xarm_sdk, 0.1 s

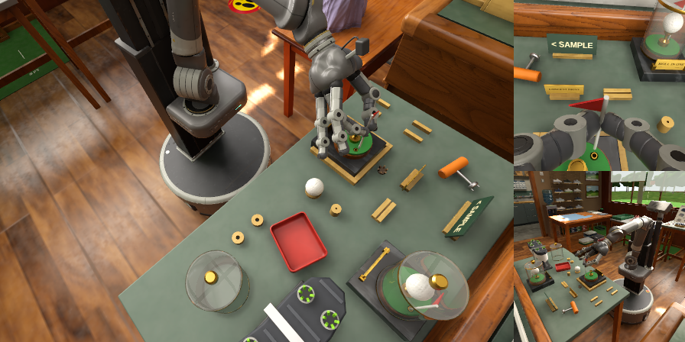R 681 21 1004, 82 -18 -54, -18 -98 5, 0, tips 0 -11 176, 30 94 176, 0 11 178, -30 106 172. Base. Camera 787 -382 1501, -37 31 -88, 74 66 -8
arm.set_servo_cartesian([681.4, 21.3, 1004.1, 174.9, -57.0, -6.4])
arm.set_gripper_position(0)
arm.move_thumb(0.0, -11.2, 175.5)
arm.move_index(30.3, 94.5, 175.9)
arm.move_middle(0.0, 10.9, 177.7)
arm.move_ring(-30.3, 105.5, 171.9)
base.move(0.0, 0.0, 0.0)

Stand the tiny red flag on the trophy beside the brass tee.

arm.set_servo_cartesian([678.9, 21.3, 999.8, 174.5, -56.8, -6.0])
arm.move_thumb(0.0, -2.6, 171.7)
arm.move_index(30.3, 94.6, 175.8)
arm.move_middle(0.0, -2.1, 171.8)
arm.move_ring(-30.3, 108.7, 169.3)
